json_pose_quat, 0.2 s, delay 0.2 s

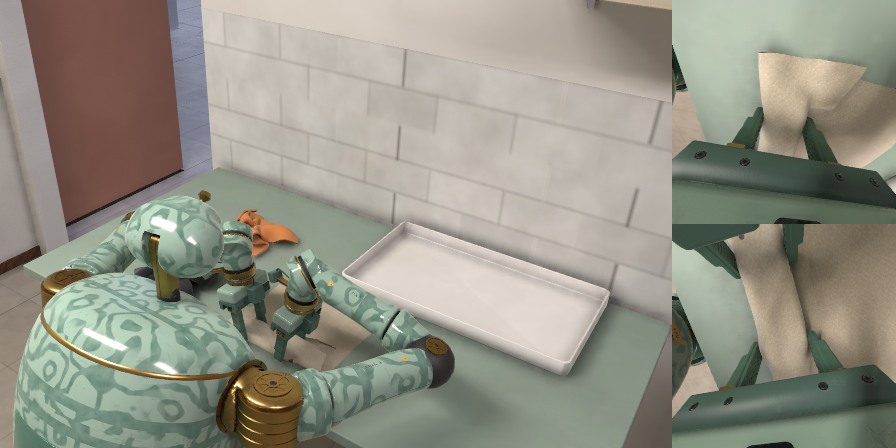R 448 -48 18, -1 21 -98, 100 0 -1, 62. L 447 55 19, 0 -20 -98, 100 -1 0, 53. Base. Camera -439 -750 972, 72 48 -50, 57 -82 2
{"right": {"position": [0.448, -0.048, 0.018], "rotation": [0.077, -0.703, -0.704, -0.070], "gripper": 0.062}, "left": {"position": [0.447, 0.055, 0.019], "rotation": [0.070, 0.708, 0.699, -0.071], "gripper": 0.053}, "base": [0.000, 0.000, 0.000]}

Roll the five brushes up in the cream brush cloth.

{"right": {"rotation": [0.077, -0.705, -0.701, -0.072], "gripper": 0.057}, "left": {"position": [0.447, 0.055, 0.018], "rotation": [0.070, 0.705, 0.702, -0.071], "gripper": 0.048}}
